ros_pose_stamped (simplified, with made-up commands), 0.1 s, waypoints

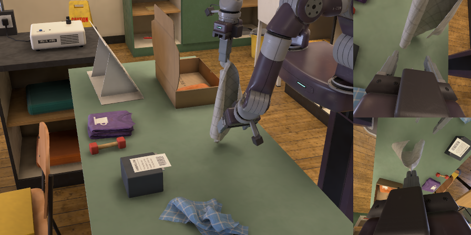R 370 -53 339, 8 0 -100, 81 58 6, 2. L 386 87 160, -1 -70 -72, -100 1 1, 70. Base. Camera 847 1189 815, -22 -86 -47, -97 25 -1
right_pose: {position: {x: 0.3705, y: -0.0527, z: 0.3390}, orientation: {x: 0.456, y: 0.889, z: 0.017, w: 0.035}}
right_gripper: {position: 0.0017}
left_pose: {position: {x: 0.3861, y: 0.0873, z: 0.1603}, orientation: {x: 0.654, y: -0.657, z: 0.262, w: 0.269}}
left_gripper: {position: 0.0703}
base: {forward: 0.0000, left: 0.0000, turn_left: 0.000}

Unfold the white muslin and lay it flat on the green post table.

right_pose: {position: {x: 0.3719, y: -0.0520, z: 0.3392}, orientation: {x: 0.445, y: 0.895, z: 0.017, w: 0.038}}
right_gripper: {position: 0.0004}
left_pose: {position: {x: 0.3862, y: 0.0873, z: 0.1603}, orientation: {x: 0.653, y: -0.658, z: 0.263, w: 0.267}}
base: {forward: -0.0003, left: -0.0010, turn_left: 0.000}
